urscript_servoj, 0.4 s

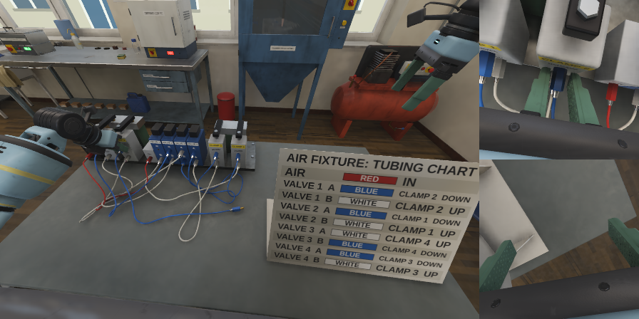R joints 133 35 -93 45 105 -104 -60, 622 -363 1189, 6 17 -98, 95 -31 0, 110. L joints 62 53 -22 85 53 -79 10, 612 486 957, 53 0 -85, 1 -100 0, 21. Torso joints 450. Base. Head 5 44. Camera 170 7 1368, 72 6 -69, 9 -100 0
servoj([2.3179, 0.6129, -1.6214, 0.7786, 1.8324, -1.8141, -1.0403]) # right
rq_move(0) # right
servoj([1.0840, 0.9203, -0.3845, 1.4879, 0.9305, -1.3711, 0.1704]) # left
rq_move(205) # left
set_torso([0.450])
set_base([0.000, 0.000, 0.0000])
set_head([0.0866, 0.7679])

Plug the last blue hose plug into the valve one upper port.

servoj([1.0843, 0.9212, -0.3836, 1.4902, 0.9325, -1.3739, 0.1701]) # left
rq_move(193) # left
set_base([0.000, 0.000, 0.0001])
set_head([0.0886, 0.7663])
